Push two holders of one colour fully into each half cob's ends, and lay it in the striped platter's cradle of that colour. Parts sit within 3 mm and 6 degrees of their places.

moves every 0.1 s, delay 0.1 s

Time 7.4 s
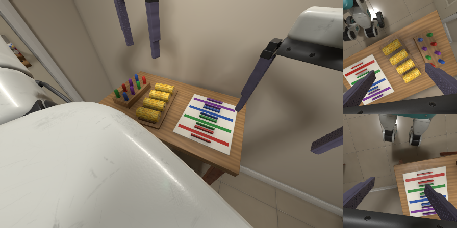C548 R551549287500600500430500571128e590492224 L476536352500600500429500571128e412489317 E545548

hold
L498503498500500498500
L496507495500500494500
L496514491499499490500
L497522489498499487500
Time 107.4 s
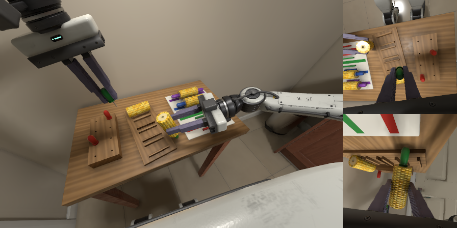C548 R495582310407534489511500401042e624542285 L458556315520598503409519463017e396492255 E484549

L553498489501500491500e512497509
R500500500 L549499490501500492500e512498509
L543501492500501493500e513498509
L531505495500500495500e510500508
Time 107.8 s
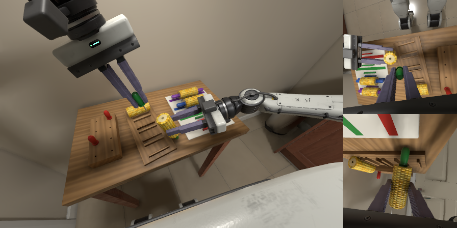C548 R495583310407534489511500401042e623542285 L481556310530595504412530464017e402490259 E484549

L519508497
L509506498
hold
hold
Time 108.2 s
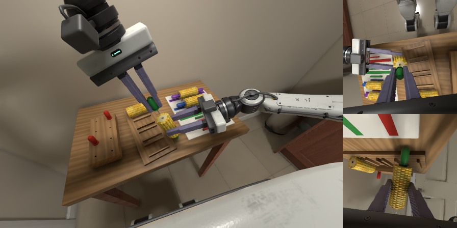C548 R495583310407534489511500401042e623542285 L488558309533594504413532463017e405491262 E484549

hold
hold
L501506501
L503512502
L505516501
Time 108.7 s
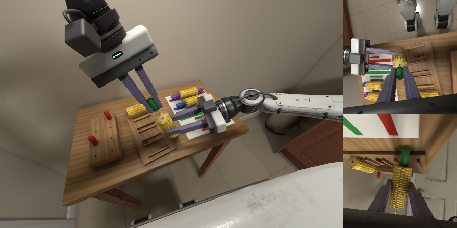C548 R495583310407534489512500401042e623542285 L488560310533594504413532464017e405491262 E484549

L506517501
L506517501
L505515501
L505513500
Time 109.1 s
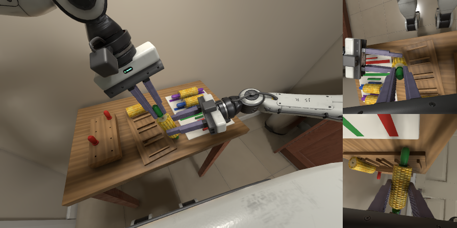C548 R495583310407534489511500401042e623542285 L491567310533594504413532464017e407493265 E484549

L505513500e503501503
L505515500e504502504
L505515501500501500500e504504505
L504511500
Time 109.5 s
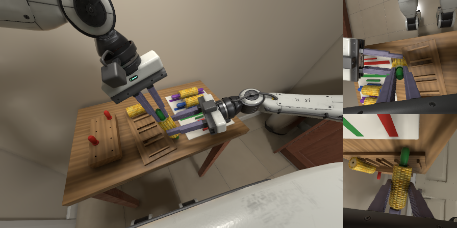C548 R495584311407535490511500401042e624542285 L492570310534594504413533464017e408494267 E484549

L503510500500500500500
L501507500
L500503500
L499499499
L498496499
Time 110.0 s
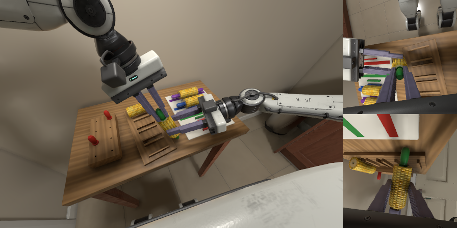C548 R495583311407535490511500401042e624542285 L492570310534594504413533464017e407494267 E484549

L498495499
L499497500
hold
hold
